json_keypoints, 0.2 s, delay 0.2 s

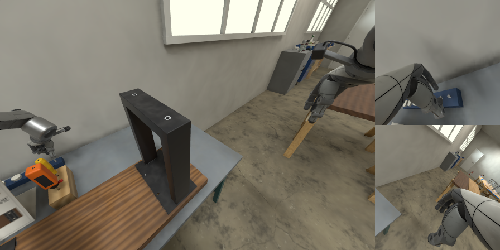R 448 -384 1094, 0 1 -100, 77 -63 -1, 62, tips 12 12 134, 25 90 135, 6 90 135, -11 91 131. L 602 724 751, -17 11 -98, -40 -92 -3, 11, tips 16 -31 122, 18 -69 124, 7 -47 80, -11 -43 71. Base. Head -2 37. Camera 141 -2 1291, 79 -3 -61, -4 -100 0
{"right": {"points": [448.0, -385.5, 1214.2, 416.1, -358.0, 1094.6, 479.5, -409.8, 1093.8], "thumb": [12.3, 12.1, 134.0], "index": [24.6, 90.4, 135.2], "middle": [6.3, 90.1, 135.0], "ring": [-11.2, 90.5, 131.1]}, "left": {"points": [622.9, 710.8, 868.7, 596.3, 710.0, 750.7, 608.7, 738.2, 751.7], "thumb": [16.5, -31.0, 122.1], "index": [18.0, -69.2, 123.8], "middle": [7.0, -46.9, 79.7], "ring": [-10.7, -43.4, 70.8]}, "base": [0.0, 0.0, 0.000], "head": [-0.036, 0.652]}

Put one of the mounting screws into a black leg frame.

{"right": {"points": [444.4, -382.5, 1214.3, 412.0, -357.2, 1094.4, 476.1, -408.2, 1094.3], "thumb": [12.0, 12.4, 133.9], "index": [24.6, 90.7, 135.2], "middle": [6.4, 89.9, 135.0], "ring": [-11.2, 90.4, 131.1]}, "left": {"points": [622.3, 715.7, 856.0, 597.0, 719.1, 737.7, 609.5, 746.7, 739.8], "thumb": [16.3, -31.7, 121.9], "index": [18.0, -69.7, 124.1], "middle": [6.4, -47.2, 80.3], "ring": [-11.2, -43.4, 71.6]}}
